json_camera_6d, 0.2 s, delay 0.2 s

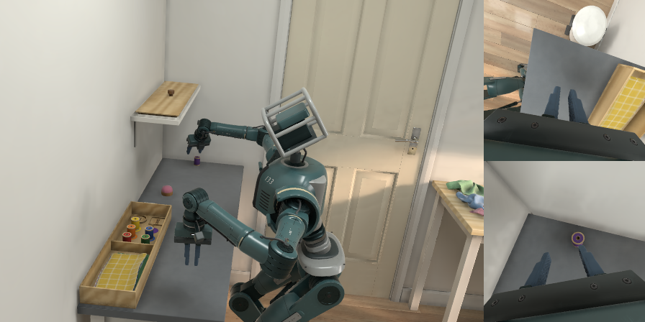R -245 -51 2478, -32 55 77, 90 -9 43, 54. L -154 308 1483, -9 93 36, -100 -7 -6, 17. Base. Camera 1752, 9 -93 -36
{"right": {"position": [-0.245, -0.051, 2.478], "rotation": [-0.312, -0.827, 0.467, 0.896, -0.093, 0.434], "gripper": 0.054}, "left": {"position": [-0.154, 0.308, 1.483], "rotation": [0.029, 0.362, -0.932, -0.996, -0.073, -0.059], "gripper": 0.017}, "base": [0.000, 0.000, 0.000]}

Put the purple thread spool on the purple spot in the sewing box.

{"right": {"position": [-0.237, -0.054, 2.527], "rotation": [-0.302, -0.828, 0.472, 0.901, -0.086, 0.425], "gripper": 0.054}, "left": {"position": [-0.154, 0.307, 1.483], "rotation": [0.029, 0.361, -0.932, -0.996, -0.073, -0.059], "gripper": 0.017}, "base": [0.000, 0.000, 0.000]}
